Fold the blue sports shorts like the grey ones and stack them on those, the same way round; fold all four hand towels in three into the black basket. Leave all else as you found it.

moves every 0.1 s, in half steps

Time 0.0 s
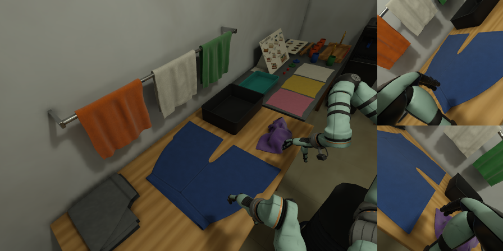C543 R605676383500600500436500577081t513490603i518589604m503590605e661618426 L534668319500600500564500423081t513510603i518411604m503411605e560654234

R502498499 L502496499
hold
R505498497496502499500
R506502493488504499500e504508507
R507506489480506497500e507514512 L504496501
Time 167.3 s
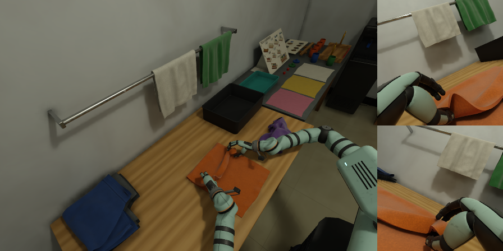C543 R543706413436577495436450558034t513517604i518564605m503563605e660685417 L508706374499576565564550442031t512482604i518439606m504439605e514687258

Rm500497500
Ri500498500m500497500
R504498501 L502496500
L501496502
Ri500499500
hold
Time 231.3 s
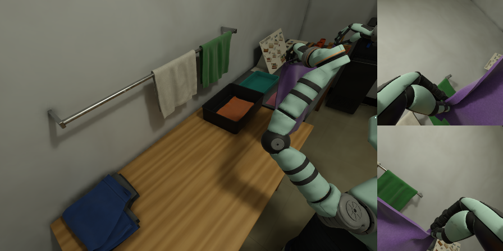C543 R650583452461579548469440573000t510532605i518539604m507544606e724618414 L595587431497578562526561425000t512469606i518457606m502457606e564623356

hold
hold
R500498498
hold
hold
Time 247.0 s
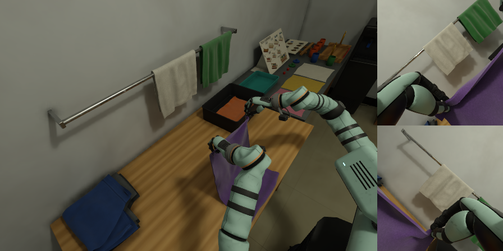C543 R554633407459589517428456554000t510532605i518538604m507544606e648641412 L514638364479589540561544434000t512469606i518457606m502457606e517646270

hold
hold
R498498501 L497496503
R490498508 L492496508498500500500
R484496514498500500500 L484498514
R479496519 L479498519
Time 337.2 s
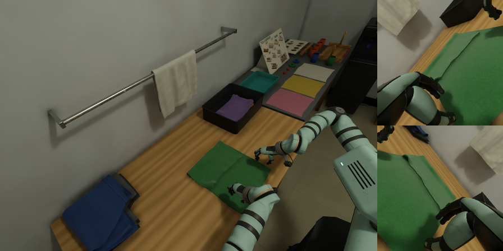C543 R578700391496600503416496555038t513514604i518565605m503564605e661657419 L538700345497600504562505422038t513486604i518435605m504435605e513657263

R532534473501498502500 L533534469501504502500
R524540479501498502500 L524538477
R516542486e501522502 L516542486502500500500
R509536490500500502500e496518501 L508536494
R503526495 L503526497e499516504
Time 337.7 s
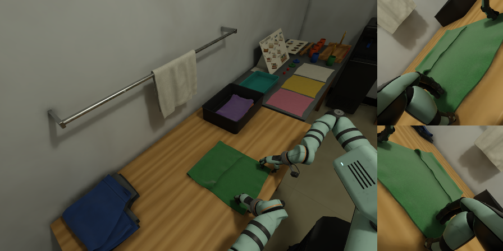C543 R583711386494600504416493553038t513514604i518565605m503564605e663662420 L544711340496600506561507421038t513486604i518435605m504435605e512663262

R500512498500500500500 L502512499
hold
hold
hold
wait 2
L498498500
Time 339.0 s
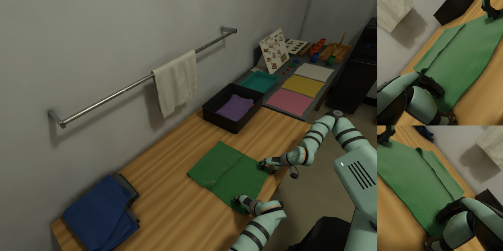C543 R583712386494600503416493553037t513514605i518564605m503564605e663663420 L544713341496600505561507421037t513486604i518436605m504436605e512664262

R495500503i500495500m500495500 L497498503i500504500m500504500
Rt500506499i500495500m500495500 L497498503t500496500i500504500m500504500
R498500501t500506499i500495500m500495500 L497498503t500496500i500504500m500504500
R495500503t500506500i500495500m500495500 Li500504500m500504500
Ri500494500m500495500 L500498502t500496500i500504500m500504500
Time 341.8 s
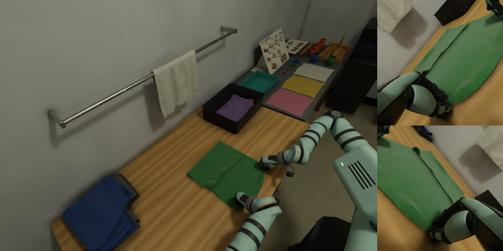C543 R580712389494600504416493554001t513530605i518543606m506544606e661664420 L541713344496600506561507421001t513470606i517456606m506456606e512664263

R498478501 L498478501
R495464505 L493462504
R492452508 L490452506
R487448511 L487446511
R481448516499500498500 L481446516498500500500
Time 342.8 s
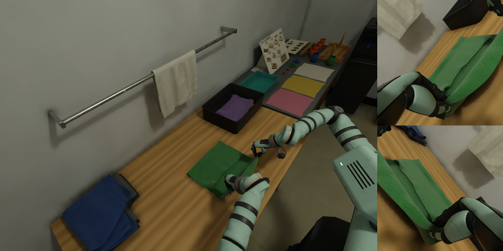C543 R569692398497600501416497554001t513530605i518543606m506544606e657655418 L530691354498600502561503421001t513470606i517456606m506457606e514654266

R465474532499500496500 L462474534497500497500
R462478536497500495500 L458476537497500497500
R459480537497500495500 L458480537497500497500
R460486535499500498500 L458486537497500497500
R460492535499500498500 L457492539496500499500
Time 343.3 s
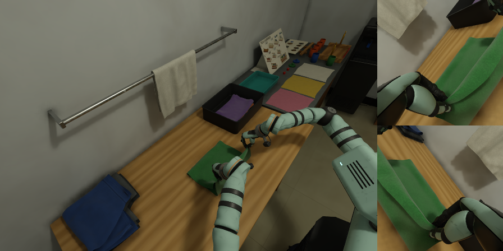C543 R558687408503600498415503553001t513530605i518543606m506544606e648654417 L518686364502600498561497421001t513470606i517457606m506457606e515654274

R460500535497500495500 L457500539496500499500
R460508535497500495500 L458508537497500497500
R462516536499502498500 L458516537497500497500
R462520536499502498500 L458522535497500497500
R464522534499500496500 L460526533496500499500
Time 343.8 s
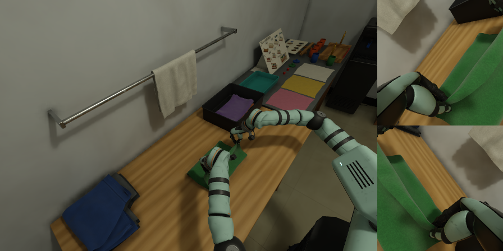C543 R547690418508600495416509554001t513530605i518543606m506544606e636658414 L506689375506600493560490421001t513470606i517457606m506457605e518657286

R467524531499500496500 L465526532496500499500
R468530527497500495500 L466530528497498497500
R471534526497500495500 L469536525497498497500
R476536523499500496500 L473540524496500499500
R479536519499500496500 L476540521496500499500
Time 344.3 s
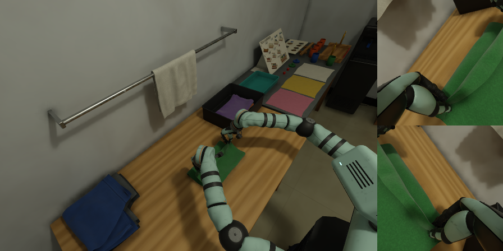C543 R538699426513599491416516553001t513530605i518543606m506544606e625663409 L496699383510599488560485422001t513470606i517457606m506457605e523663298

R486528513 L482532514496500499500
R492518506 L490522508
R498508501
R502500499500500500500 L503500497
hold
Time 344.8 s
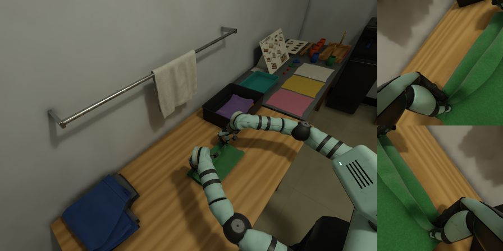C543 R535704429514598490417517553001t513530605i518543606m506544606e621665406 L493704386510599486560483422001t513470606i517457606m506457605e527665303

hold
R502498499
hold
L503496495
L504496493
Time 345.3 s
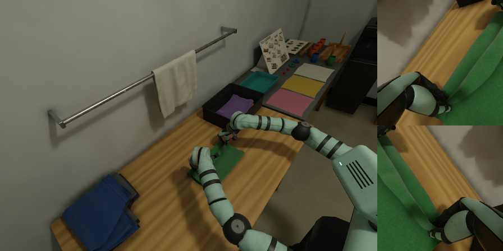C543 R535704429514598490417517553001t513530605i518543606m506544606e621665406 L493704386510599486560483422001t513470606i517457606m506457605e526665303

L504496493
hold
hold
R502496499i497479489 L500498498i498520489
R500496500t502523490i499488495m498496497 Lt502475489i499511495m498504497
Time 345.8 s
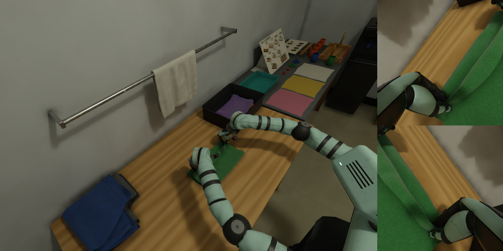C543 R535704429514598490417517553001t513530605i518543606m506544605e621665406 L493704386510599486560483422001t513470606i518457606m506457606e526665303

R500496502502500500500t500498498i500512501m498513500 L500496498t500501498i500489500m498487500
R500496500503500503500t499479500i500525501m499525501 L500496500503500503500t499522499i500475501m499477500
R500496500503500505500t500474500i496529500m499528500 L500496500t500527499i501472500m499473500
R498496500503500505500t500477500i498520498m499519499 L498496500503500503500i501478499m499481500
R498496501t500489499i498510498m499508499 L498496500503500503500t500510499i500491498
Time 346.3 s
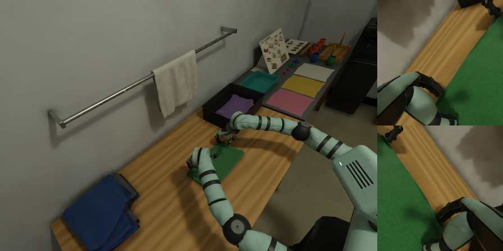C543 R534704430512599493416514553052t513507605i518570606m503573605e621666406 L492704386508599489560486422053t513494605i518428606m504428606e526665303

R498498501501500502500t500497499 L498496500503500503500i500498499
R498496501503500505500 L500496502505500503500
R500496502503500505500 L500498502
R500496500503500505500 L500498500503500503500
R500496500503500505500 L500496498505500503500
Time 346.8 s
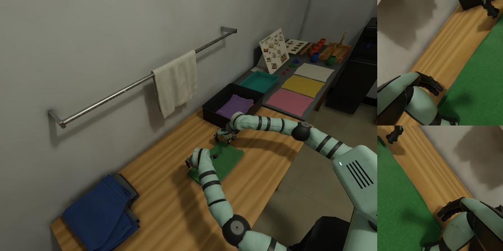C543 R532704431508600495416509553055t513506604i518573605m503573605e621666407 L491704388506600492561491421055t513495604i518427605m504427605e526666302

R500496500503500505500 L499494498
R500492500 L500492498504500501500
R502484500 L502484499
R502476499 L503476497
R503472497 L505472497
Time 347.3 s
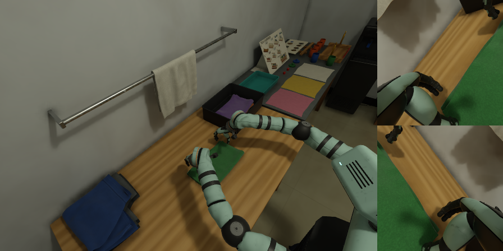C543 R532701432506600496416507554055t513506604i518573605m503573605e622665407 L490701388505600495561493421055t513495604i518427605m504427605e525665301

R503472497 L503472497
R503474497 L503476497500500502500
R503482497 L503482497
R502490499
hold
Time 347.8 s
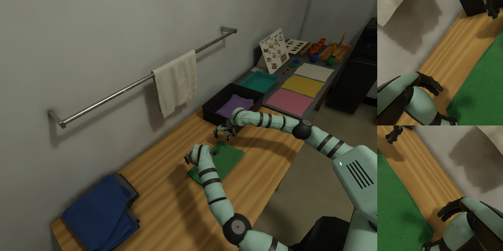C543 R532697432506600496416508554055t513506604i518573605m503573605e621663406 L490697388504600494561493421055t513495604i518427605m504427605e526662302

R503496497 L503496497
hold
hold
R500502498502502500500 L504502499500498500500
R494512499502504500500 L503510503500496500500
R490520499500506500500 L503520505500494500500
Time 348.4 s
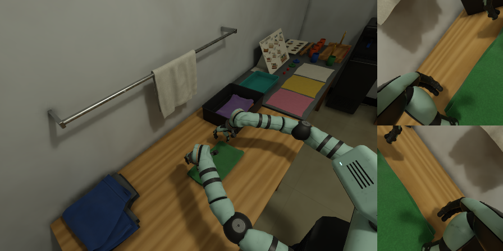C543 R531699432506600496417507555055t513506604i518573605m503573605e620664405 L490699389504600494563493422055t513495604i518427605m504427605e527663303

R488528497500506500500 L502528507500494500500
R492532498500506500500 L503534505500494500500
R496534499500506502500 L502536500500494500500
R499534498500504502500 L504534499502496500500
R502532499 L504530499
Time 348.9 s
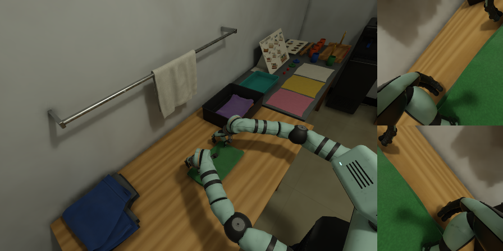C543 R528709432506600495420507559055t513506604i518573605m503573605e617668404 L490709391505600495566493425055t513495604i518427605m503427605e528668305

R503524497e490510491 L503524497500500500500
R503514497e490504491 L503516495
R505504497 L503506495
Rt500500501
R502502499
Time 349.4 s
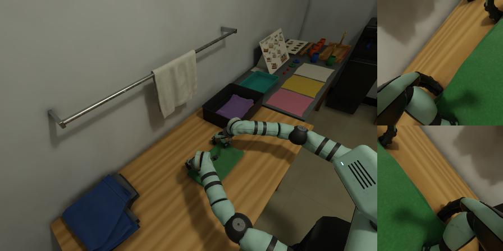C543 R528712432506600495420507559054t513507604i518573605m503573605e618669403 L490712391505600494566492425054t513494604i518427605m504427605e528670305

hold
Rt500503500i500496500m500497500 Lt500496500i500504500m500503499
R505500497t500504500i500494500m500495500 L503498495t500494500i500506500m500505499
R505500495m500495500 L506498493m500505500
R505502495t500504500i500495500m500495500 L506498493t500494500i500505500m500505500
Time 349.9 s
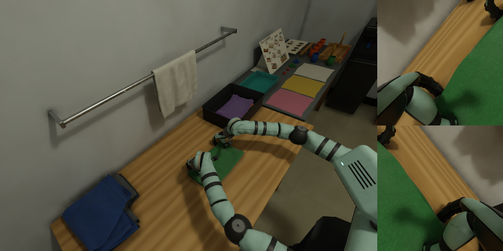C543 R529712432506600495420508559047t512509605i518568605m503569605e618669404 L491712390505600494566492425046t513491604i518433605m504432605e528670304

R507502496t500504500i500495500m500495500 L504498493t500495500i500505500m500504500
R508502494t500504500i500495500m500495500 L505498495t500495500i500505500m500505500
R507502496t501504500i500495500m500495500 L505498495t499495500i500505500m500504500
R507502496t501504500i500496500m500495500 L506498493i500504500m500504500
R507502496t501504500i500496500m500495500 L506500493t500496500i500504500m500504500
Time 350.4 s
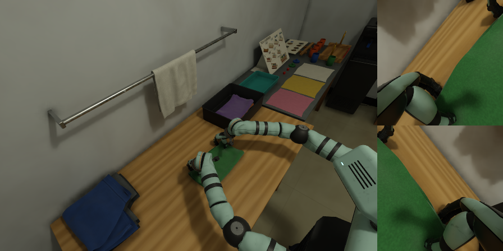C543 R530712431506600495420507559034t512514604i518561605m503561605e619669405 L492712389505600494566493425035t513486604i518439605m504438605e526670303

R507502496t501504500i500496500m500495500 L504500493t500496500i500504500m500504500e498496500
R507502496t500504500i500496500m500495500 L504498493t500496500i500504500m500504500
R507502496t500504500i500496500m500495500 L506498493t500496500i500504500m500504500
R507502496t500504500i500496500m500495500 Lt499496500i500504500m500504500
R507502496i500496500m500495500 L503500495t500496500i500504500m500504500
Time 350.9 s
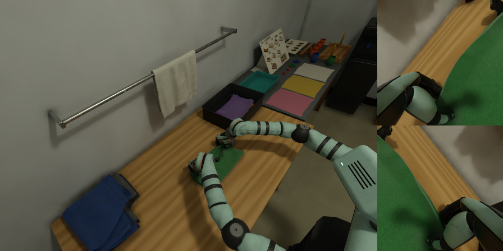C543 R531712430506600495420507559022t512520604i518555605m503554606e621669406 L492712388505600494566493425024t513481604i518445605m504444605e525669301

Rt501503501i500495500m500494500 L506500493i500505500m500504500
R505502495t500503501i500495500m500494500 L506500493t499496500i500505500m500504500
R507502496t500504500i500495500m500494499 L504500493t499497500i500505500m500504500
R507502496t501505500i500495500m500494499 L506500493t500497500i500506500m500505500
R507502496t501505500i500494500m500494499 Lt500496500i500506499m500505500
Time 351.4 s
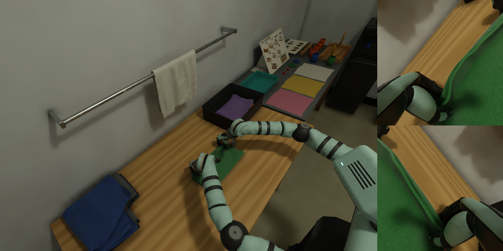C543 R532712429506600495420507559012t512524604i518550606m503548606e622669407 L493712387505600495566493425014t513477604i518450606m504450605e524669299

R507504496i500493499m500494499 L504500493i500507499m500505500
R507504496i500492499m500498499 L506500493t500496500i499507499m500506499
Rt501507498i500494498m501496498 Lt500495500i499507499m500506499
Rt502519494i499486495m501491496 Lt500499500i499502499m500506499
R504504499t504529488i498480490m501487494 Lm500506499
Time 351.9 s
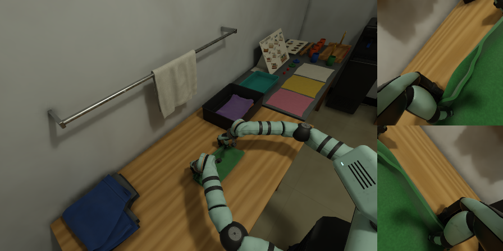C543 R533712429506600495420507559008t512525605i519546606m504546606e623669408 L494712387505600495566493425011t513477605i518453606m503454606e523669298

Rt504533485i497478489m501486493 L501502496m500507499
Lm500507499
Lt500491498i500506498m500504498
Lt501479493i499513495m501507495
Ri498479489 Lt503468487i499519491m501510493
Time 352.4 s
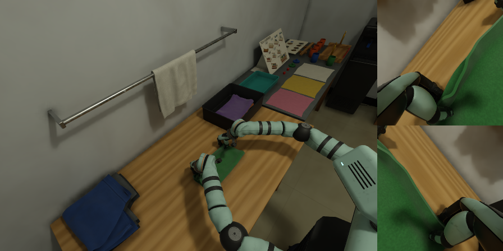C543 R533712429506600495420507559006t512527604i518545606m502546606e623669408 L494712386505600495566493425008t513476604i517455605m504456606e523669298

Rt505532485 Lt503466485i498520490m501512493
Rm502486493
hold
Li498520490m501513493
Lt504469486
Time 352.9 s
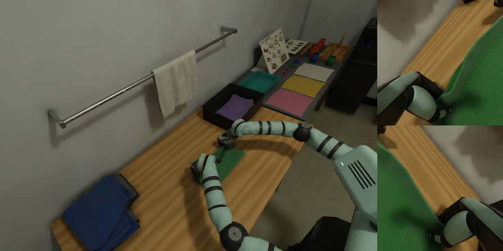C543 R533711429506600495420507559005t513527604i517545605m506546606e624669408 L494712386505600495566493425005t513473604i518456605m504456606e523669298

hold
Lm499514493
Lt503469485i498520489
hold
R502496499 L501492496t503468485i498521489
R504484499 L501480494
R507464496502500500500 L506464493501500502500
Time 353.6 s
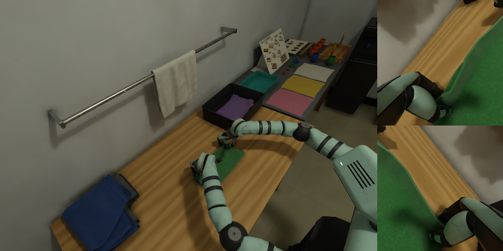C543 R533710429506600495420508559005t513527604i517544605m506545606e624669408 L494710386505600494566492425005t513473604i518456605m505456607e523668298

R510446492503500503500 L509446490503500503500m500514492
R516440487503500505500 L515438483503500503500
R519438482503500505500 L520438478503500503500
R526440480503500503500 L525440475503500503500
R531442475503500503500 L528442472503500503500t504467485
